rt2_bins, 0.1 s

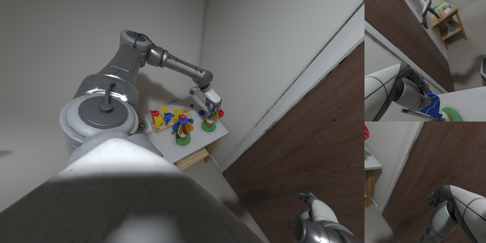R 409 -264 1020, 0 0 -100, 100 0 0, 104, tips 9 -10 133, 25 112 135, 7 113 135, -11 113 131. L 612 272 1009, 7 -2 -100, -12 99 -3, 0, tips 18 -44 134, 25 -61 136, 6 -59 134, -11 -43 71. Base. Head 43 54. Camera 107 52 1602, 43 40 -81, 69 -73 0

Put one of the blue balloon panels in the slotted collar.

0 128 128 128 128 128 128 0 128 128 128 128 128 128 128 128 128 128 128 128 128 128 124 128 128 128 255 128 128 128 128 128 128 128 128 128 128 128 128 128 128 128 128 128
